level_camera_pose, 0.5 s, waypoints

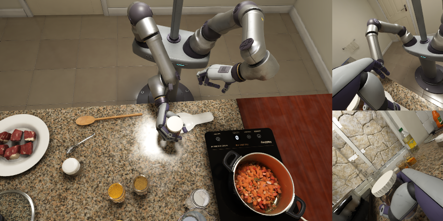R 109 851 336, 77 23 -60, -61 -1 -79, 21, tips 17 24 134, 24 64 135, 5 59 136, -13 69 133. L 236 751 519, 0 100 1, 89 1 -45, 80, tips 17 -3 137, 27 -100 138, 6 -100 138, -11 -30 89. Camera 945, 5 88 47, 100 -6 0
R527713334577523440439499421021t500500500i500500500m500500500r500500500 L559688380500600501589501455080t500500500i500500500m500500500r500500500

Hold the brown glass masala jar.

R522715362596524488488499401006t502530492i499486495m500492496r500495498 Lt500501500
